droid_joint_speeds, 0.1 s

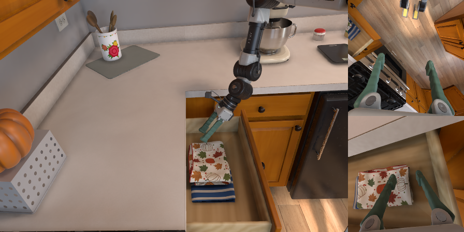R joints -46 85 -10 98 21 -25 -57, 281 -733 817, 53 -32 -78, -68 -71 -17, 59. L joints 138 0 -99 99 -77 28 -170, 433 -19 1213, 0 0 -100, 0 100 0, 124. Torso joints 539. Camera 895 -177 1561, -50 -61 -61, -73 68 -8

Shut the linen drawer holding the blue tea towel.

[-0.31, 0.96, -0.56, 0.12, 0.42, -0.22, 0.89, 0.52, 0.00, 0.00, 0.00, 0.01, 0.00, 0.00, 0.01, 0.00, 0.000]
